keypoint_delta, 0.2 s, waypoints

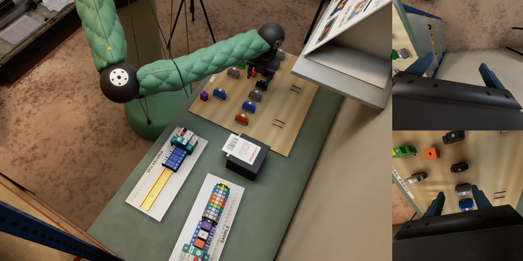R 243 854 728, 0 100 0, 88 0 -48, 64. L 486 700 1214, 0 100 0, 74 0 67, 110. Base. Camera 953, 0 86 50, 100 0 0

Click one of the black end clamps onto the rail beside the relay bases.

R522512523500500500500499499 L500500500 B500500500
